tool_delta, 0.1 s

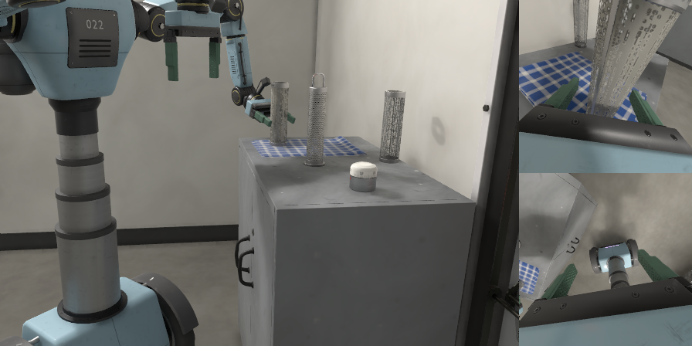R -134 67 991, 0 100 0, -60 0 -80, 110. L 73 250 1526, 60 32 -74, -78 1 -63, 92. Camera 1130, 0 27 96, 100 -2 0

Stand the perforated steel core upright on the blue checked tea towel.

R500500500 L507501465494496498500
